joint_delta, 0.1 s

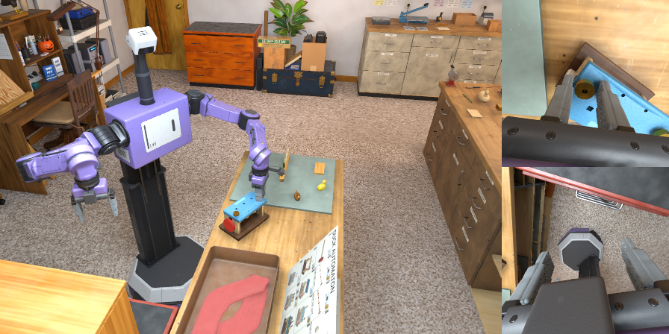R joints 144 85 60 99 -22 -147 109, 418 -481 333, 0 0 -100, -57 -82 0, 94. L joints 78 26 103 73 -65 -116 -72, 592 129 131, 0 2 -100, 39 -92 -2, 33. Torso joints 801. Base. Camera 1397 -844 1130, -55 62 -56, 75 66 -1

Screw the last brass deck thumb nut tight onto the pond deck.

R499501500501498502498500 L527499458493519525819500
